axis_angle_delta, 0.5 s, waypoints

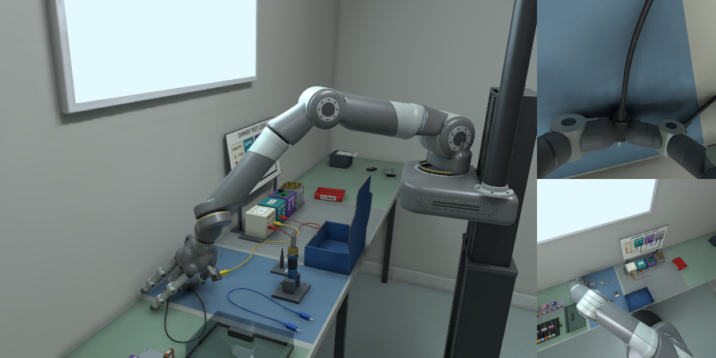R 718 341 813, 38 -12 -92, 49 87 9, 5, tips 0 -20 156, 30 115 164, 0 8 159, -30 115 165. Base. Camera 135 1336 1506, 31 -90 -30, -94 -33 2

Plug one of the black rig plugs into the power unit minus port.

position: 0.0 0.0 1.9; rotation: 0.63 -0.68 -0.38 0.1; gripper: 0.0; thumb: 0.0 1.0 -0.5; index: 0.0 -1.5 1.0; middle: 0.0 -1.8 -1.2; ring: 0.0 -1.5 1.0
base: 0.0 0.0 0.0
